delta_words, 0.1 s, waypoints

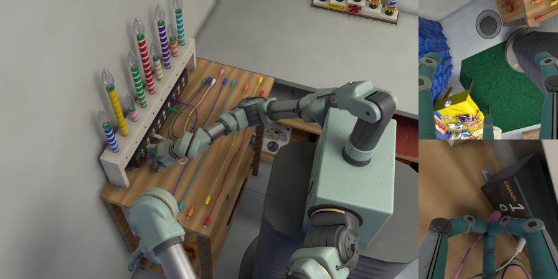R -235 1272 820, -61 74 29, 3 -34 94, 1, tips 0 -9 133, 5 3 130, -8 6 133. L -122 940 332, 0 100 0, 27 0 96, 142, tips 0 82 147, 71 -41 147, -71 -41 147. Base. Camera 1303, -2 82 58, 100 3 0

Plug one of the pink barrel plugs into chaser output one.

R left 11 down 1 away 4 cw 3 tipright 1 close 1t500506496i497498498m508494494 L right 0 B500500500
